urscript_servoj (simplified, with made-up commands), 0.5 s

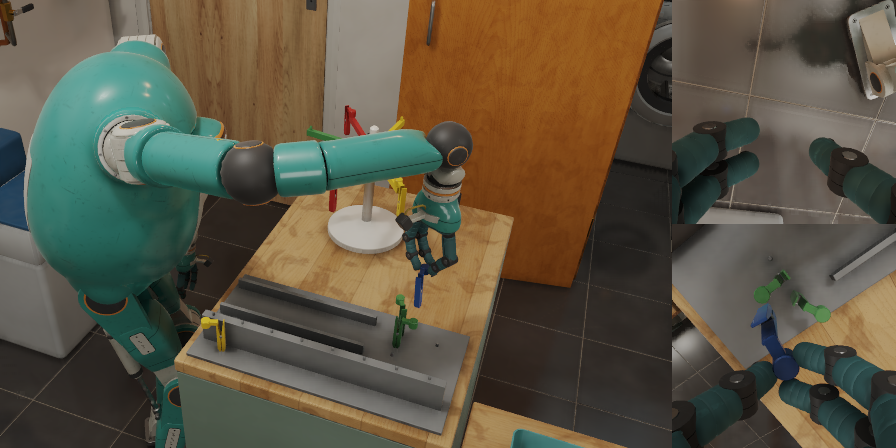R joints 109 84 -93 68 -71 94 69, 507 -489 1079, -1 2 -100, -45 89 2, 4, tips 0 -13 145, 12 13 147, -12 4 145. L joints 17 39 -89 58 -148 18 -47, 67 332 372, -7 -6 -100, -36 -93 8, 30, tips 0 24 146, 12 -23 147, -12 -23 147. Torso joints 469. Base. Camera 132 -1375 1829, 19 79 -58, 98 -20 5
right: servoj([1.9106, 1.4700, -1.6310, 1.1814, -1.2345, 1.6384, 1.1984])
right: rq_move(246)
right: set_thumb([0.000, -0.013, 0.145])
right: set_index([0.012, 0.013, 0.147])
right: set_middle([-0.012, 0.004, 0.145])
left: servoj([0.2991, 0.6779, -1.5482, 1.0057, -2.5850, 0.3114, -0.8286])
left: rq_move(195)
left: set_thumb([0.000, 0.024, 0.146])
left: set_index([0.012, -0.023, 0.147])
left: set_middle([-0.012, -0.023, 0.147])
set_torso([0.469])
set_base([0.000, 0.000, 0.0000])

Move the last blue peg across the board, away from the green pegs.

right: servoj([1.8249, 1.6888, -1.6429, 1.1348, -1.1767, 1.6559, 1.3164])
right: rq_move(255)
right: set_thumb([0.000, -0.006, 0.143])
right: set_index([0.012, 0.005, 0.144])
right: set_middle([-0.012, 0.003, 0.145])
left: rq_move(193)
set_base([0.000, 0.000, 0.0001])
